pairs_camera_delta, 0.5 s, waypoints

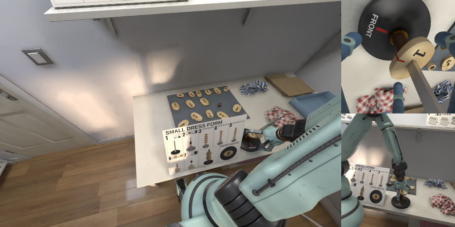R 508 139 661, 1 28 96, -6 -96 28, 111, tips 0 -63 147, 55 32 147, -55 32 147. Base. Camera 725, 0 -57 -82

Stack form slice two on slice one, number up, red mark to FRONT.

position x=+8 y=+72 z=-96 rotation rx=-5.0 ry=+0.8 rz=+1.1 grip=+1 thumb thumb_x=+0 thumb_y=-1 thumb_z=+0 index index_x=+1 index_y=+1 index_z=+0 middle middle_x=-1 middle_y=+1 middle_z=+0 | base forward=+0 left=+0 turn_left=+0.0
